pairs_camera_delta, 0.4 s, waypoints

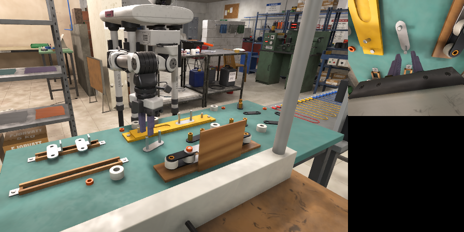R -93 48 718, -2 93 38, 77 26 -59, 27. Base. Camera 399, 2 -92 -38

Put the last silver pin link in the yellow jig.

position x=-2 y=+54 z=+23 rotation rx=-0.3 ry=+0.5 rz=+0.1
